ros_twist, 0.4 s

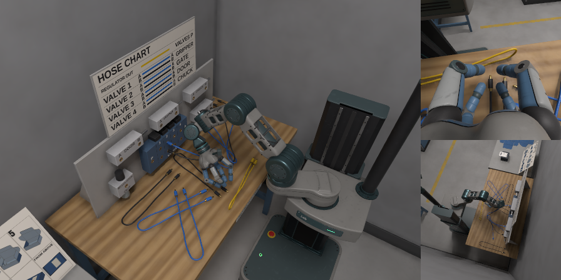R 180 -378 62, 13 72 -68, 61 -60 -52, 40, tips 0 -30 157, 29 0 157, 0 29 157, -30 0 157. Base. Camera 967 29 1146, -62 -38 -69, -53 85 1

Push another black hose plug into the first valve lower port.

twist: {linear: {x: 0.001, y: 0.003, z: -0.061}, angular: {x: 0.01, y: 0.00, z: 0.02}}
gripper: {position: 0.040}
thumb: {thumb_x: 0.000, thumb_y: 0.000, thumb_z: 0.000}
index: {index_x: 0.000, index_y: 0.000, index_z: 0.000}
middle: {middle_x: 0.000, middle_y: 0.000, middle_z: 0.000}
ring: {ring_x: 0.000, ring_y: 0.000, ring_z: 0.000}
cmd_vel: {linear: {x: 0.000, y: 0.000}, angular: {z: 0.000}}
